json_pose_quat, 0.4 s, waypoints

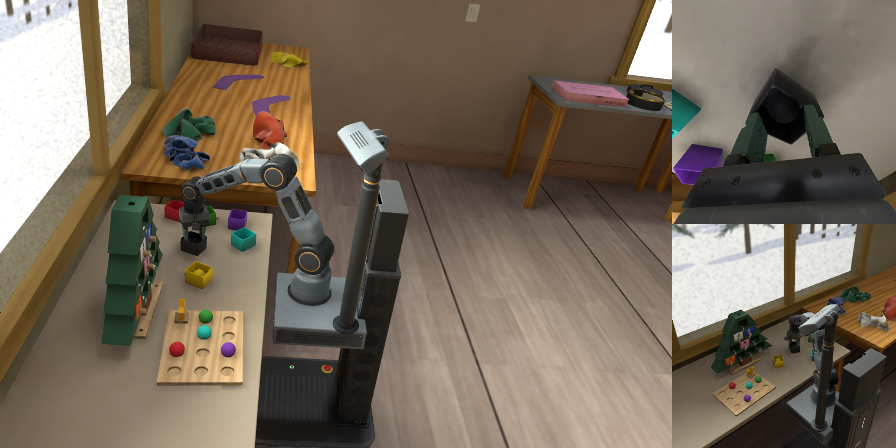R 493 -158 68, 0 0 -100, 92 39 0, 48. Base. Camera 221 1678 1261, -11 -85 -51, -99 5 13
{"arm": {"position": [0.493, -0.158, 0.068], "rotation": [0.002, 0.554, 0.832, 0.000], "gripper": 0.048}, "base": [0.000, 0.000, 0.000]}

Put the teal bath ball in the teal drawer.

{"arm": {"position": [0.492, -0.151, 0.090], "rotation": [-0.001, 0.554, 0.832, -0.001], "gripper": 0.053}}
